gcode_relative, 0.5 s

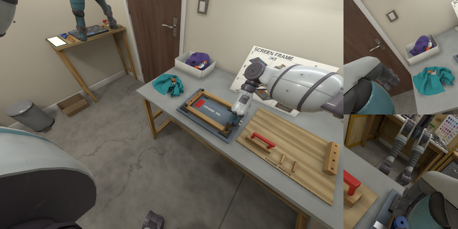R 692 -87 63, 0 0 -100, -98 19 0, 15, tips 20 40 152, 34 74 154, 8 77 154. L 542 517 445, 0 0 -100, -100 0 0, 119, tips 21 13 152, 30 -130 154, 6 -130 154. Base. Camera 198 35 601, 55 29 -79, 46 -89 0

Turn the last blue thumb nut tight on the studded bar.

T1 G91 G1 X-1.9 Y-0.3 Z0.4 A0.0 B0.3 C-59.0 S0.1
T1 M100 (thumb) 0.0 0.3 1.1
